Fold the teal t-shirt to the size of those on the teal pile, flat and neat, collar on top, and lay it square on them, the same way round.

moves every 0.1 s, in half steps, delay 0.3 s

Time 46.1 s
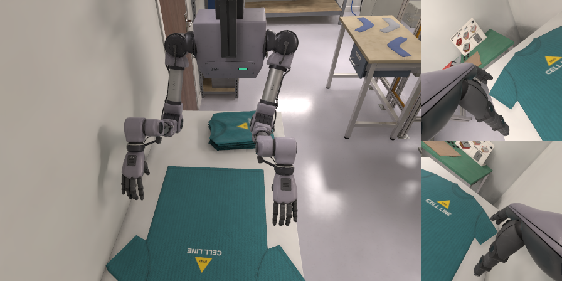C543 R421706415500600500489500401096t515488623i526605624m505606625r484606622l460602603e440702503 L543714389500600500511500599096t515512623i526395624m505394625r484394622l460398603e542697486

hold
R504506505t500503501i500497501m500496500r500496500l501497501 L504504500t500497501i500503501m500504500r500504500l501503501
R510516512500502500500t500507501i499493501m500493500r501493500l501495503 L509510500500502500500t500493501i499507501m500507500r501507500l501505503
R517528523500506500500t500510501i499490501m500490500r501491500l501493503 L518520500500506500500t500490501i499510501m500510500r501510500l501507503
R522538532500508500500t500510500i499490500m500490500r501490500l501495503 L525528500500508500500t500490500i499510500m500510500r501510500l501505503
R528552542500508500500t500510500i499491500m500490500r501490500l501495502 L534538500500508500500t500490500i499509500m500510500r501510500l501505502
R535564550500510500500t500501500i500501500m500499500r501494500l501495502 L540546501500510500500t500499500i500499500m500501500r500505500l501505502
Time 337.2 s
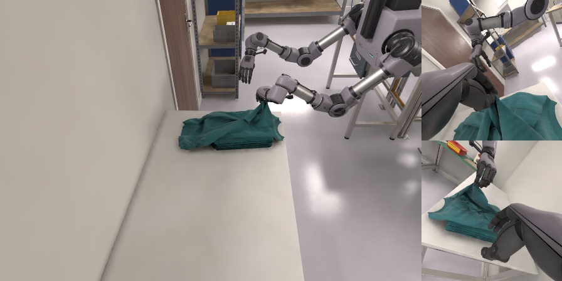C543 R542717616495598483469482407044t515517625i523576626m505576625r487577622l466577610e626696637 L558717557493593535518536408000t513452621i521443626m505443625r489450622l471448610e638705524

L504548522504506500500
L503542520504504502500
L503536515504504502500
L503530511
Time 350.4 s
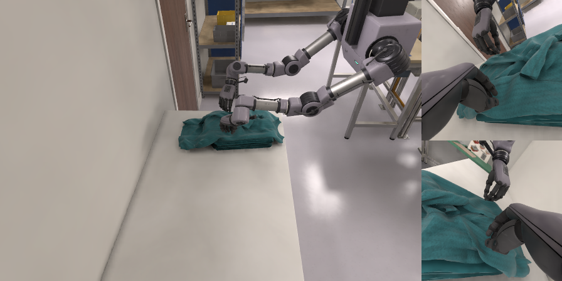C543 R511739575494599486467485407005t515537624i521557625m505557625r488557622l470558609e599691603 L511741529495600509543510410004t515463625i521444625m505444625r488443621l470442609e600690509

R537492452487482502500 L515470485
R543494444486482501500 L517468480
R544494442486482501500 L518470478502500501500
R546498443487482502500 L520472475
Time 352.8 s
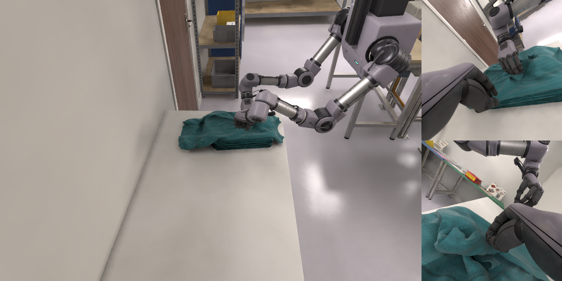C543 R540745548501591458502458409000t515546621i521554624m505554624r489552622l471553609e615705594 L527720510494599512540514409004t515463625i521444625m505444625r488443621l470442609e611702493

R497502514t501500500i500497499r500499500l500499500
R495502518503502499500t501499501i500499500m500500501
R494502520t500499501m500501501
R493502521502502501500t500498500
R492504523502502501500t500499500i500499500r500499500
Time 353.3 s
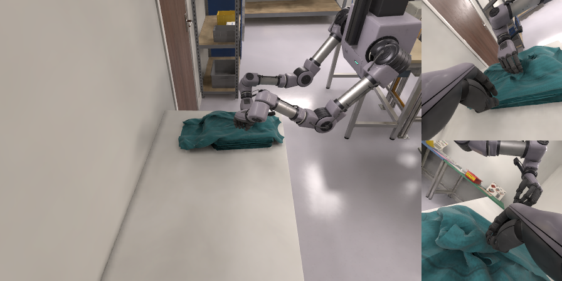C543 R539746550501591458501458409000t515544622i521554624m505554624r489551622l471552609e615705595 L527720510494599512540514409004t515463625i521444625m505444625r488443621l470442609e611702493

R491504525503502499500t500498501
R490502527503502499500
R490502527504504500500t500498501
R491504525l500499500
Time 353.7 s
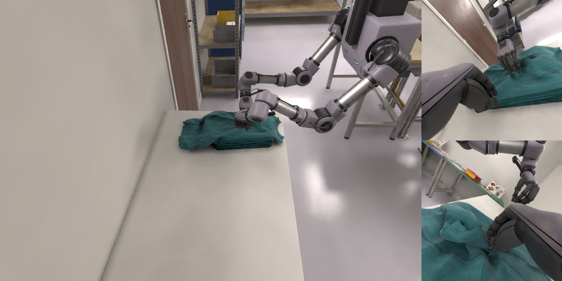C543 R538747554500592460500460408000t515542623i521554625m505555625r489550622l471552609e614705598 L527720510494599512540514409004t515463625i521444625m505444625r488443621l470442609e611702493

R492504523503502499500
R491502522504502500500
R491500520504502500500i500501500
R493502517503502499500
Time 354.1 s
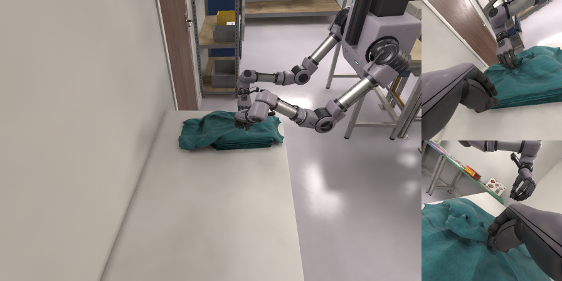C543 R536747560499593462498462407000t515541624i521554625m505555625r489550622l471551609e613705601 L527720510494599512540514409004t515463625i521444625m505444625r488443621l470442609e611702493

R494502515503502499500
R495500513
hold
hold
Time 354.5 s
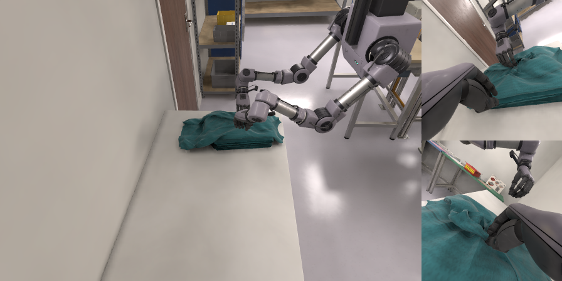C543 R534748564499594465496465407000t515541624i521555625m505555625r489550622l471551609e611704603 L527720510494599512540514409004t515463625i521444625m505444625r488443621l470442609e611702493

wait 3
Rt500497500i500502500m500502500r500502500l499503501
Rt500492501i501506501m500507501r499508500l498510501
Rt500488500i501510500m500510500r499517501l497512500
Rt500489500i501509500m500509500r499513500
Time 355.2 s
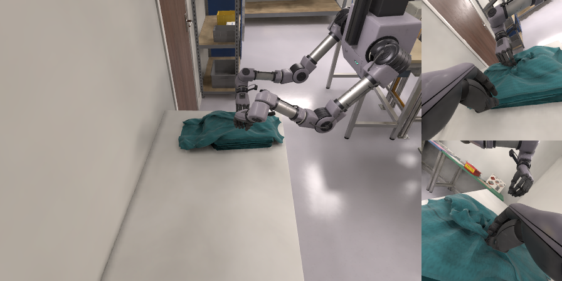C543 R533747565499594465496465406000t515541624i521555625m505555625r489550622l471551609e611704604 L527720510494599512540514409004t515463625i521444625m505444625r488443621l470442609e611702493

Rt500491500r499508499l499507500
Rt500493500l499505500
Rt500494501
hold
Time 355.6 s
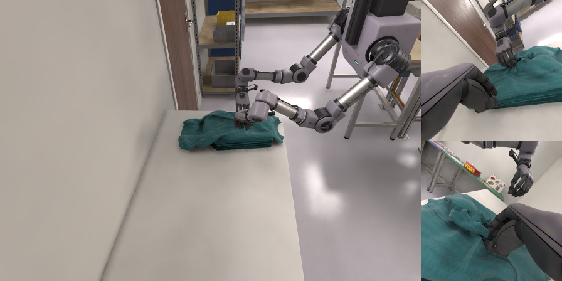C543 R533747565499594465496465406018t515531624i522564625m505564625r488564623l469563609e611704604 L527720510494599512540514409004t515463625i521444625m505444625r488443621l470442609e611702493

R500494500502502501500
R499486502t500504499i500498499m500498499r500496500l501496500
R499476502502502501500t500511498i500495499m500497499r501494500l501495500
R498468504504502500500t501515497i500494499m500496499
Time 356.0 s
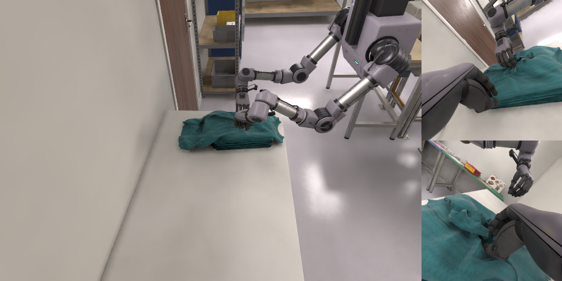C543 R533747565499594465496465406025t515526624i522567625m505566625r487567621l468567609e611704604 L527720510494599512540514409004t515463625i521444625m505444625r488443621l470442609e611702493

R498462504504504500500t500497501i500502501m500502501r500503500l499503500
R496460507504506500500m500503501
R495458513507506499500
R493454521507508499500
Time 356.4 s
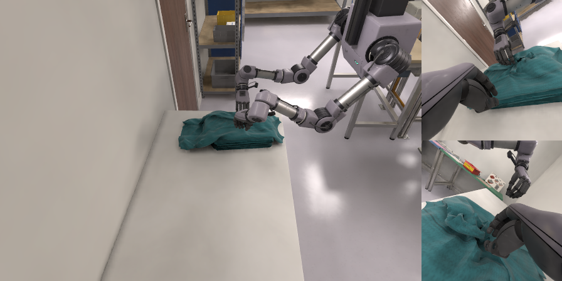C543 R533743566498595467495467406013t516535623i522562624m505564624r488562621l469563609e612704603 L527720510494599512539514409004t515463625i521444625m505444625r488443621l470442609e611702493

R490454531508512498500
R487458541510514498500
R486460547510516498500
R484464552510516498500
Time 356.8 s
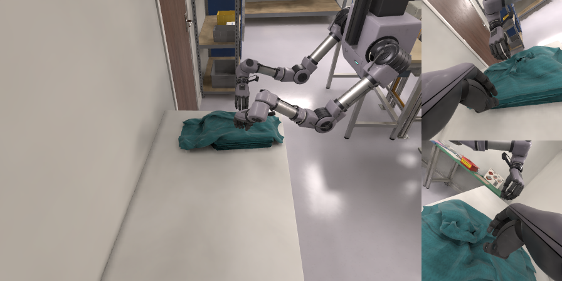C543 R532733569496596472490471405024t515527624i522566625m505566625r488566621l468567609e612705603 L527720510494599512540514409004t515463625i521444625m505444625r488443621l470442609e611702493

R484470555510516498500
R484476555508514498500
R486486547506512497500
R487490541506512497500
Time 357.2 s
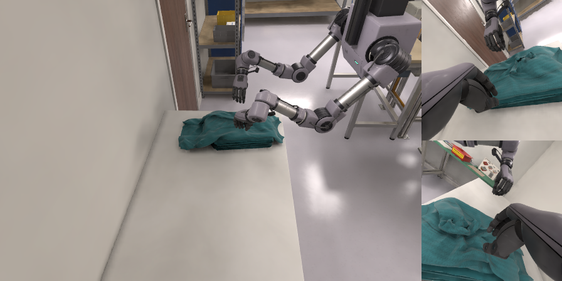C543 R529725579495598479479479405024t515527624i522566625m505566625r488566621l468567609e611704607 L527720510494599512540514409004t515463625i521444625m505444625r488443621l470442609e611702493

R489494533505510498500
R492496528504508500500
R495498518
hold
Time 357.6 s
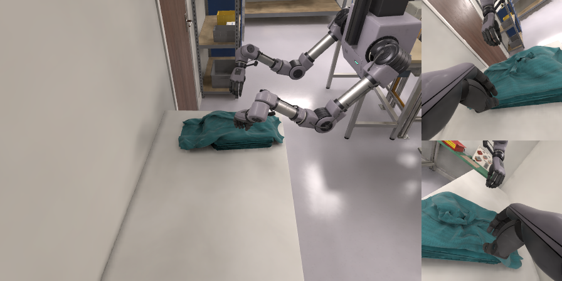C543 R526721590495599485469484406024t515527624i522566625m505566625r488566621l468567609e609702613 L527720510494599512540514409004t515463625i521444625m505444625r488443621l470442609e611702493

hold
hold
B497500500
B487500500
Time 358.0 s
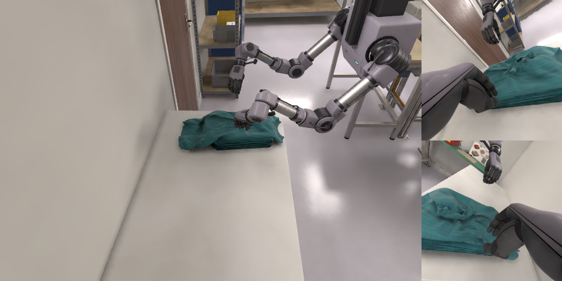C543 R525720594495599487465486407024t515527624i522566625m505566625r488566621l468567609e608702615 L527720510494599512540514409004t515463625i521444625m505444625r488443621l470442609e611702493

B471500500
B456500499
B448500499
B446500500
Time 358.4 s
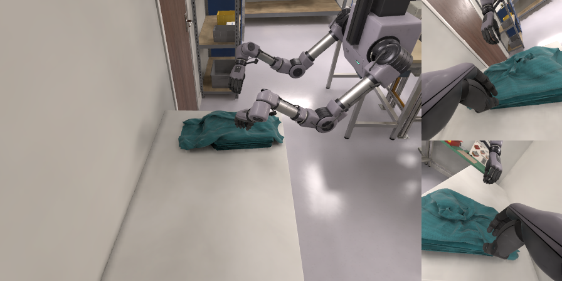C543 R527720594494599487465486407024t515527624i522566625m505566625r488566621l468567609e610702615 L530720510494599512539514409004t515463625i521444625m505444625r488443621l470442609e613702493

L498500499 B452500500
B466500500
B482500499
hold
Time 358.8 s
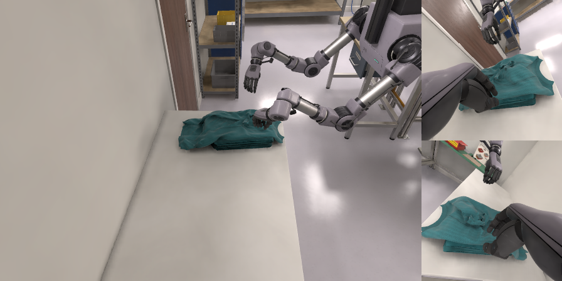C543 R551721594495599487465486407024t515527624i522566625m505566625r488566621l468567609e631702616 L553721511494599512539514409004t515463625i521444625m505444625r488443621l470442609e634702494

hold
hold
hold
hold
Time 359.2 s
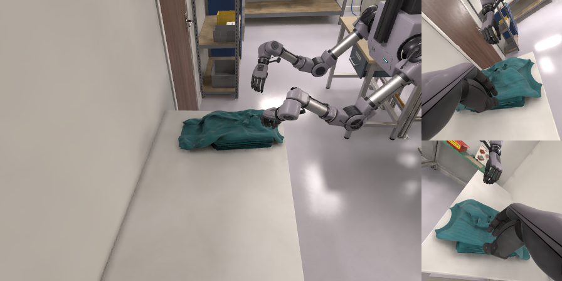C543 R558721595495599487465486407024t515527624i522566625m505566625r488566621l468567609e641702616 L560721511494599512539514409004t515463625i521444625m505444625r488443621l470442609e644702494

hold
L499500502
R496500503 L500502509500502500500t500502499i500498500m500498500r500498500l500498500
R493500505 L500502521
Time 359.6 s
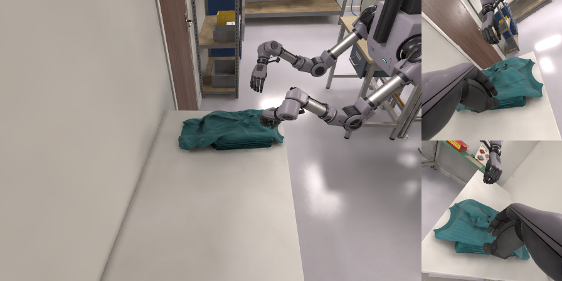C543 R557721595495599487465486407024t515527624i522566625m505566625r488566621l468567609e640702616 L559720511494599512539514409004t515463625i521444625m505444625r488443621l470442609e643702494

R488500505 L500504530502504501500t500501500i500498500m500498500
R486500506 L501506537502506501500
R482498509 L501510541502508501500
R478498511 L498514551503508499500
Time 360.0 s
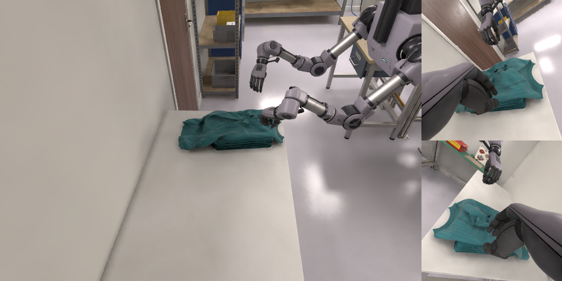C543 R556721595495599487465486407024t515527624i522566625m505566625r488566621l468567609e640701616 L559721514494599513538514409007t515464624i521442625m505442625r488441621l469441609e643702496

R475500514 L499522558503510499500
R470500514 L500526559502510501500
R470500514 L502532560502510501500
R468498513 L501536557502512501500
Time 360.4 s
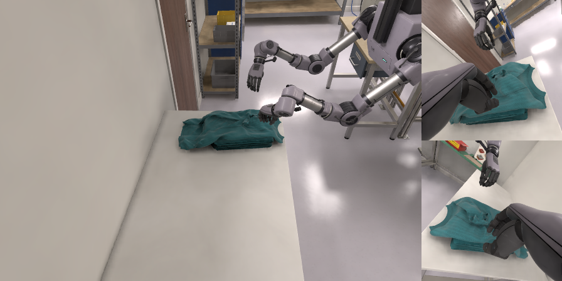C543 R552721597495599487465486407024t515527624i522566625m505566625r488566621l468567609e637699617 L559723524495599515533516407008t515464624i521442625m505442625r488441621l469440609e643702502

R467498514 L501540553502512501500
R469498515 L501540546502510501500
R473500513500500500500 L500540538500508500500
R477500510 L502540530500508500500
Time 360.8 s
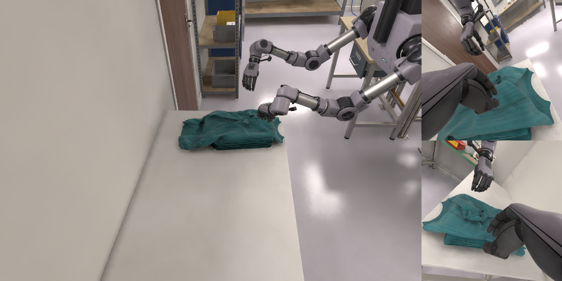C543 R545720600495599487465486407024t515527624i522566625m505566625r488566621l468567609e632693619 L559731537496599516525517405008t515464624i521442625m505442625r488441621l469440609e643701511

R482500509 L499536522500506500500
R486500506 L501534516500504500500
R488500505 L501524512500504500500
R491498504 L502520510
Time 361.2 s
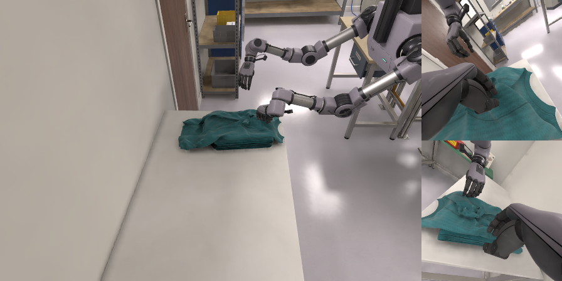C543 R540720603495599487465486407024t515527624i522566625m505566625r488566621l468567609e626686620 L560739544497598517518517403008t515464624i521442625m505442625r488441621l469440609e642700516

R494500503 L499512506
hold
hold
hold
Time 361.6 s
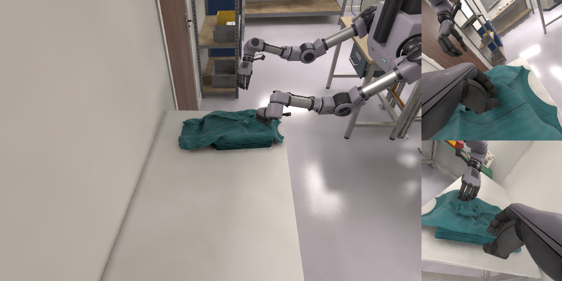C543 R537720604495599487465486407024t515527624i522566625m505566625r488566621l468567609e624682621 L560745547498599517516517403008t515464624i521442625m505442625r488441621l469440609e641699517

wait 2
L500502500
L500506500
hold
L500504500
L499504502
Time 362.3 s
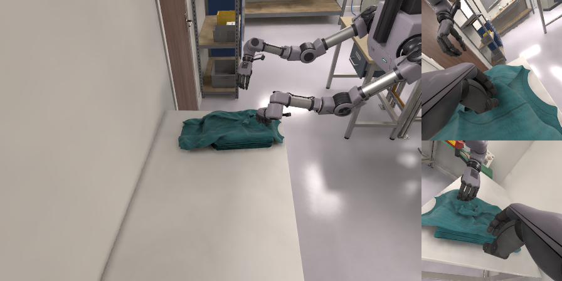C543 R537720604495599487465486407024t515527624i522566625m505566625r488566621l468567609e624682621 L560745547498599517516517403008t515464624i521442625m505442625r488441621l469440609e641699517

L501504503
L502504501
L500504500
L500504500
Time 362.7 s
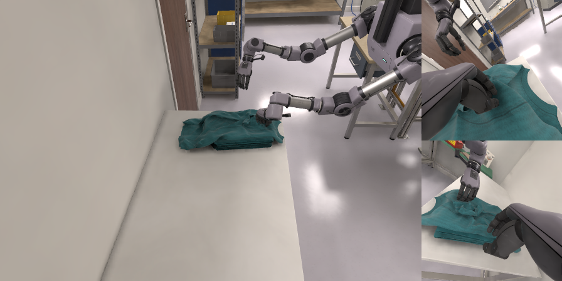C543 R537720604495599487465486407024t515527624i522566625m505566625r488566621l468567609e624682621 L560746547498599517516517403008t515464624i521442625m505442625r488441621l469440609e641699517

L499504502
L500506500
L500504500
L500504500
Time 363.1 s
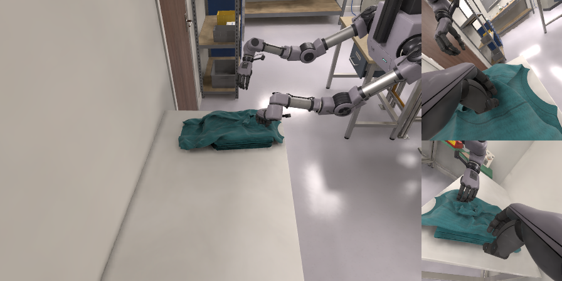C543 R537720604495599487465486407024t515527624i522566625m505566625r488566621l468567609e624682621 L560747547498599517516517403008t515464624i521442625m505442625r488441621l469440609e641699517

L501504503
hold
Lr500500501
L500502500
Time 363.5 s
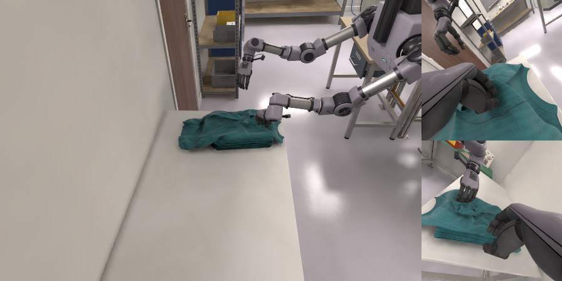C543 R537720604495599487465486407024t515527624i522566625m505566625r488566621l468567609e624682621 L560748547498599517516517403008t515464624i521442625m505442625r488441621l469440609e641699517

hold
L500498500t500501500
L498494499502500501500m500499501
L498488499
L495478497504500502500
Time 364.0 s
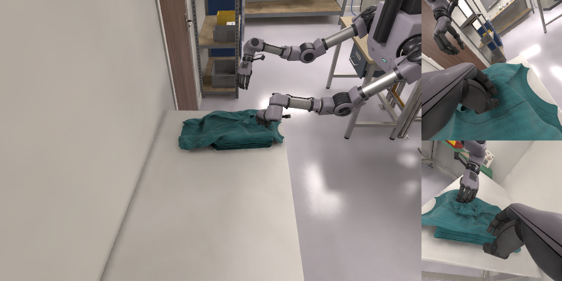C543 R537720604495599487465486407024t515527624i522566625m505566625r488566621l468567609e624682621 L560748547498599517516517403008t515464625i521442625m505442625r488442622l469440609e641699517

L492468498506500501500
L492464498506500501500t500499500
L493466496506500501500m500501499r500500499
L495474497506502501500
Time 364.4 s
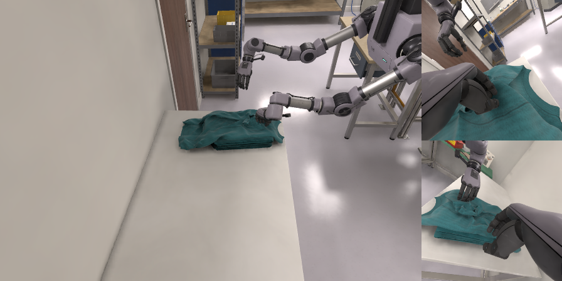C543 R537720604495599487465486407024t515527624i522566625m505566625r488566621l468567609e624682621 L559744547497598519516520403009t515465625i521442625m505441626r488441622l469440609e641699517

L496480498
hold
L499496502
hold
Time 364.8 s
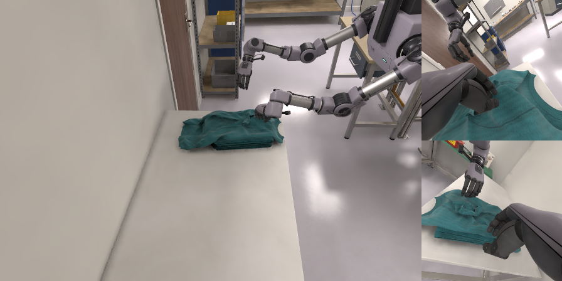C543 R537720604495599487465486407024t515527624i522566625m505566625r488566621l468567609e624682621 L558738547496597523515524404008t515464625i521442625m505442625r488441621l469440609e640698515

hold
L495506504502498501500
L493510510502496501500
L491512513503494499500
L491512513503494499500
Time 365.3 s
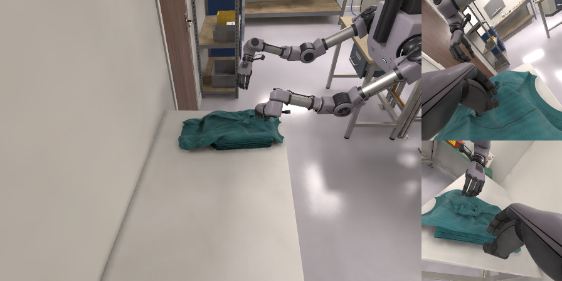C543 R537720604495599487465486407024t515527624i522566625m505566625r488566621l468567609e624682621 L557737547496597524515524404008t515464625i521442625m505442625r488441621l469440609e640698515

L489514517502494501500
L490516519502494501500
L490514524504494502500
L490514527504494502500
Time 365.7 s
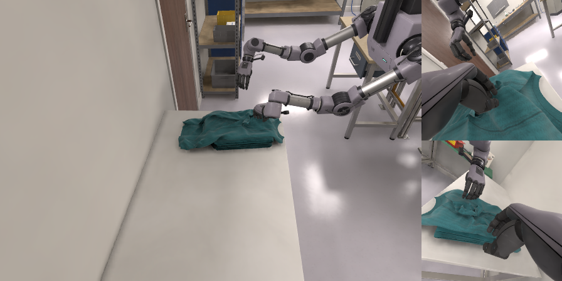C543 R537720604495599487465486407024t515527624i522566625m505566625r488566621l468567609e624682621 L555739549495597525519526405008t515464625i521442625m505442625r488441621l469440609e639697516

L491510529504496500500
L494510533504496500500
L495508536504496502500
L497510539504496502500
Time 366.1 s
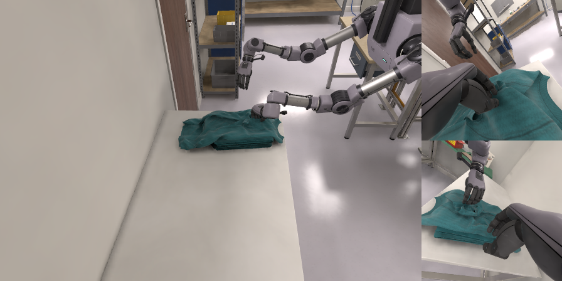C543 R537720604495599487465486407024t515527624i522566625m505566625r488566621l468567609e624682621 L553742554493596527523528407008t515464625i521442625m505442625r488441621l469440609e638696518

L496508537504496502500
L497506532502496501500
L498506530
L498506529500498500500
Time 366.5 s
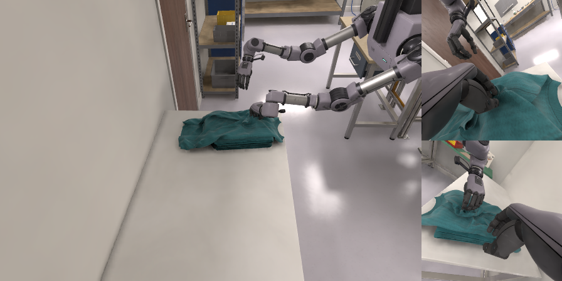C543 R537720604495599487465486407024t515527624i522566625m505566625r488566621l468567609e624682621 L552744562492595530525531408008t515464625i521442625m505442625r488441621l469440609e638694522

L498504526500496500500
L499502522
L499504520
L499504515499498502500
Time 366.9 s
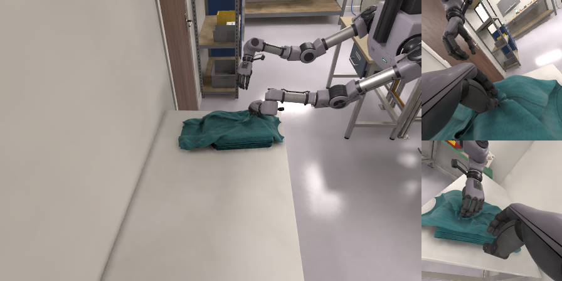C543 R537720604495599487465486407024t515527624i522566625m505566625r488566621l468567609e624682621 L551746569492595530527531409008t515464625i521442625m505442625r488441621l469440609e638693525

L499502511
hold
hold
hold
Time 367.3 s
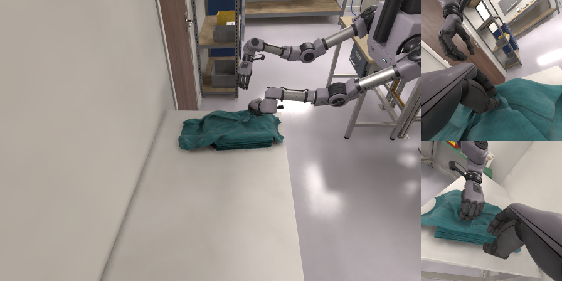C543 R537720604495599487465486407024t515527624i522566625m505566625r488566621l468567609e624682621 L551746573491595530529531409008t515464625i521442625m505442625r488441621l469440609e638692527

R504500497t500497500i500504500m500503500r500504500l499503500 L501484498
R509500496t500493500i501507500m500507500r499507500l499507500 L502470496
R510502494t500491500i501509500m500509500r499509500l498509500 L501464494
R510504494497500501500 L502464492
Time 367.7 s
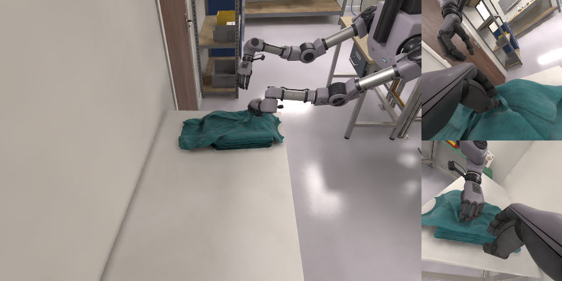C543 R537720604495599487465486407024t515527624i522566625m505567625r487566621l468567609e624682621 L551746574490595530529531409008t515464625i521442625m505442625r488441621l469440609e638692528

R513502493497502501500 L503464490
R517502493 L503466486499500497500t500502500i500498500m500498500r500498500l500498500
R519504490497502501500 L504466475497500496500t500505500i500495500m500494500r500495500l499495500
R520504488 L505464464496498498500t500509500i501492500m500491500r499492500l498492500
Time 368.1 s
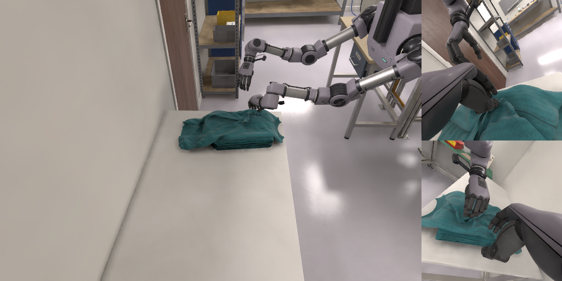C543 R539721603495599486465485407042t515518624i523576625m505576625r487576622l466576609e626685621 L551738572490595530529531410008t515464625i521442625m505442625r488441621l469440609e640693529

R524504488497502501500 L509464453496498500500t500510500i501490501m500490501r499490500l498491500
R527506487497502501500 L512466443495496497500t500511500i501489501m500490501r499489500l498490500
R528506485496502500500 L512470434493494496500t500510500i501490500m500491500r499490500l498491500
R527504483496502500500 L512476430495494497500
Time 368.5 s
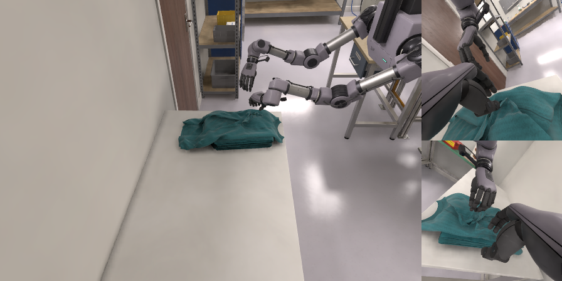C543 R543721601494599485464484408043t515518624i523576625m505576625r487576622l466577609e630691620 L552731566491596528530529409021t515471625i522435625m505435625r488435621l468434609e641695528

R529504484496502503500 L513484428496494498500
R531506485496502503500 L513490428496494498500
R530506486496502500500 L515496433498494499500
R525504486 L514500439500494500500
